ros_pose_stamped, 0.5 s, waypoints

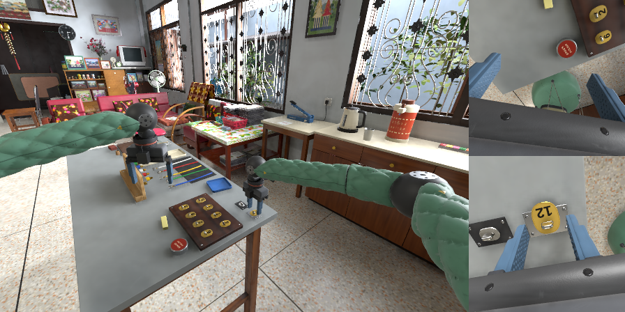R 919 -80 33, 0 0 -100, -78 -63 0, 48. L 764 282 267, 0 0 -100, 0 -100 0, 110. Camera 158 3 617, 92 1 -40, 1 -100 0
right_pose: {position: {x: 0.9194, y: -0.0797, z: 0.0333}, orientation: {x: 0.902, y: -0.432, z: 0.000, w: 0.002}}
right_gripper: {position: 0.0483}
left_pose: {position: {x: 0.7640, y: 0.2818, z: 0.2675}, orientation: {x: 1.000, y: 0.000, z: -0.001, w: 0.000}}
left_gripper: {position: 0.1100}

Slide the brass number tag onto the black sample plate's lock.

right_pose: {position: {x: 0.9194, y: -0.0807, z: 0.0162}, orientation: {x: 0.900, y: -0.436, z: 0.000, w: 0.002}}
left_pose: {position: {x: 0.7638, y: 0.2820, z: 0.2676}, orientation: {x: 1.000, y: 0.000, z: -0.001, w: 0.000}}
